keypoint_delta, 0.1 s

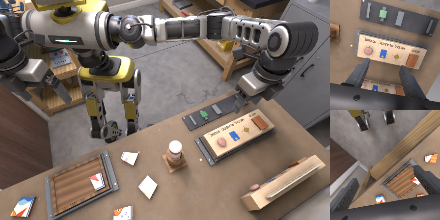R -337 370 286, 0 100 0, 100 0 -10, 110. L 232 403 281, 0 100 0, 90 0 44, 60. Base. Camera 613, -1 84 55, 100 1 0

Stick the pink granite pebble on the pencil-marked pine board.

done
